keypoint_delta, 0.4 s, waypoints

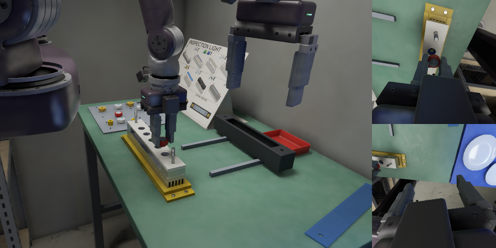R 121 112 418, 0 100 0, 71 0 -70, 94. L -41 298 614, -1 100 1, -87 -1 -49, 26. Base. Camera 405, 2 39 92, 100 -5 0

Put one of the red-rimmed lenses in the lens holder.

R499500501497499503503499496 L500512500523500512478500486 B501500500
